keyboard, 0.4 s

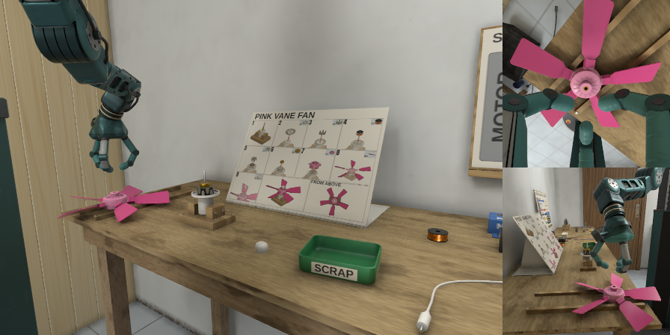R -394 143 881, -1 100 0, 92 1 -39, 35, tips 0 -26 136, 22 13 136, -22 13 136. Base. Camera 1035, 0 16 99, 100 3 0

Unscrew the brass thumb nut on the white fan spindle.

> d13 r13 s6 e5
